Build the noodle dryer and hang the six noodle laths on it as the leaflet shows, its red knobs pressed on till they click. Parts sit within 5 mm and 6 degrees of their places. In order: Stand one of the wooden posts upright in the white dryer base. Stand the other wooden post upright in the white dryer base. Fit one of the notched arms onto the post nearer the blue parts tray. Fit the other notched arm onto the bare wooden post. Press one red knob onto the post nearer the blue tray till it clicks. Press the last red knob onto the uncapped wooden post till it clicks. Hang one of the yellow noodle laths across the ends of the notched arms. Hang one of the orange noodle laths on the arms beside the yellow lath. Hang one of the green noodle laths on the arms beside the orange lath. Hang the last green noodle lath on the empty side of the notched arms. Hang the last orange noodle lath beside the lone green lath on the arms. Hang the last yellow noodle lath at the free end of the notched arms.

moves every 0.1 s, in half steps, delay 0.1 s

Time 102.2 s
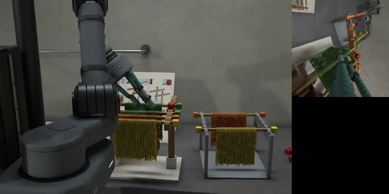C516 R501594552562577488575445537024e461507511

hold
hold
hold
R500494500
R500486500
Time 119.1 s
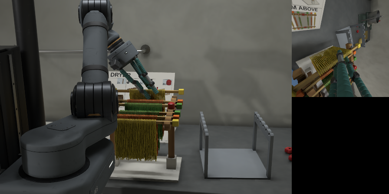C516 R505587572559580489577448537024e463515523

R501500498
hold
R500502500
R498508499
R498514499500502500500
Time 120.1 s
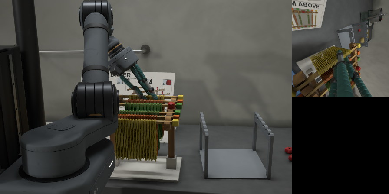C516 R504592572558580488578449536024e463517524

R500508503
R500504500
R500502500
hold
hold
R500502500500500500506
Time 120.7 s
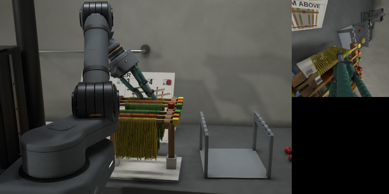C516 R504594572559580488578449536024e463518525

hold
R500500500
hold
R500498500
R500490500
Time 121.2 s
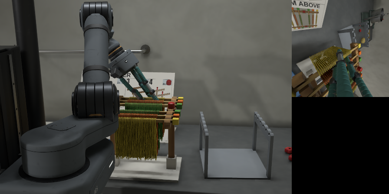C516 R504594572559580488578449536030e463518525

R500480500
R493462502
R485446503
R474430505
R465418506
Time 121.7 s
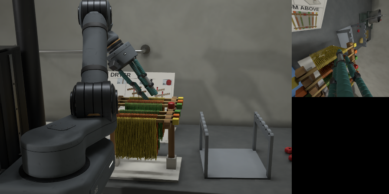C516 R503586573558580488578449536030e462516524

R460412507
R458412508
R464424508
R472438507
R482458504
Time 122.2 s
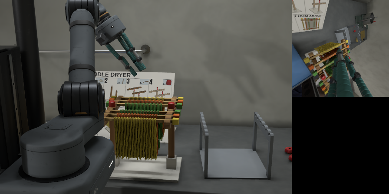C516 R493565574558581489578449536030e452514525

R490474503500500497500
R497490500
hold
hold
hold
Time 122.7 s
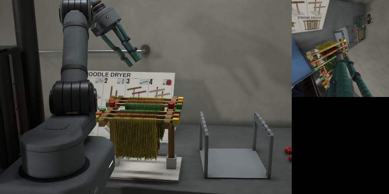C516 R490557575558580489578448536030e449515527

hold
hold
hold
hold
hold
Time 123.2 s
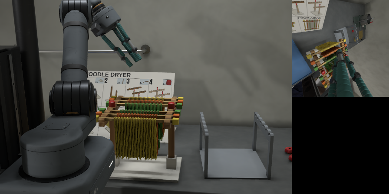C516 R490557575559580489578448536030e448515528

hold
hold
hold
hold
hold
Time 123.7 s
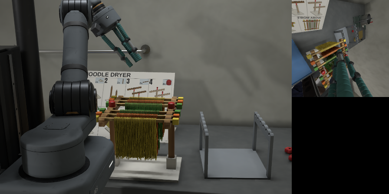C516 R490557575559580489578448536030e448515528

done
